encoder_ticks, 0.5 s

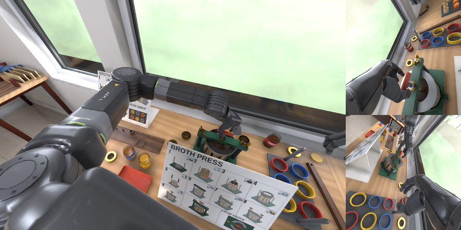R joints 103 65 -107 76 132 -74 -74, 473 -376 292, 0 0 -100, 21 98 0, 31, tips 15 23 124, 23 69 125, 7 70 125, -10 40 66, -21 39 59. L joints 83 24 -94 103 56 -56 45, 458 -37 211, 0 0 -100, -73 69 0, 27, tips 14 -18 124, 15 -76 125, 7 -44 73, -10 -40 65, -21 -39 58. Torso joints 375. Base. Head 27 48. Camera 64 33 685, 59 31 -75, 46 -89 0
3225,2790,826,2915,3553,1210,1204,31,15,23,124,23,69,125,7,70,125,-10,40,66,-21,39,59,2993,2325,978,3221,2690,1411,2561,27,14,-18,124,15,-76,125,7,-44,73,-10,-40,65,-21,-39,58,375,0,0,2048,2357,2595

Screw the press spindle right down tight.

3225,2790,826,2916,3553,1210,1204,31,15,23,124,23,69,125,7,70,125,-10,40,66,-21,39,59,2999,2344,974,3204,2787,1473,2389,24,14,-20,124,15,-74,125,7,-44,75,-10,-40,67,-21,-40,59,375,0,0,2048,2357,2595
